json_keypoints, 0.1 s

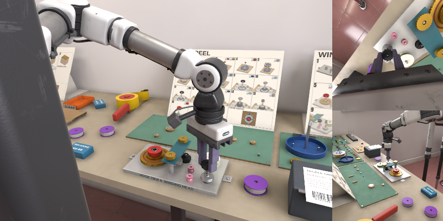R 545 -231 60, 0 0 -100, 71 71 0, 27. Base. Camera 44 -266 411, 89 24 -38, 24 -97 -5
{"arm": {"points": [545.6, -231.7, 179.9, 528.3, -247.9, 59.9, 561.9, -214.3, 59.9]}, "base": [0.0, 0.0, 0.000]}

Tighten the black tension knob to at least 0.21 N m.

{"arm": {"points": [544.8, -231.1, 180.1, 534.9, -232.9, 60.1, 554.3, -227.8, 60.1]}, "base": [-0.2, 0.1, 0.000]}
